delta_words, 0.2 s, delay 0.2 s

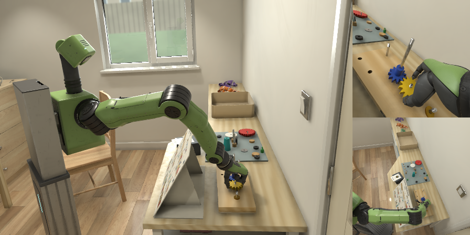R 204 688 1100, -4 99 16, 96 -1 27, 30, tips 15 17 124, 15 79 125, 6 45 62, -10 43 55. Base. Camera 737, -2 32 95, 100 6 0

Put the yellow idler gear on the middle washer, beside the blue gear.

R right 0 tipaway 0 open 1t500499500i500501500r500499501 B500500500
